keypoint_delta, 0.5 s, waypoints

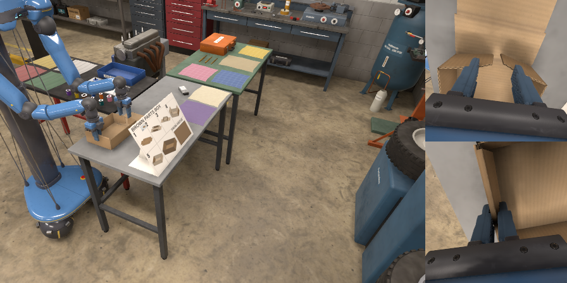R -601 1024 1268, 0 100 0, 39 0 92, 13. L -501 1011 1500, 0 100 0, 92 -1 -38, 54. Base. Camera 1093, 4 62 78, 100 -6 0

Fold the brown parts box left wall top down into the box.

R502506499496500491503501509 L500508499503500497495498501 B500500500
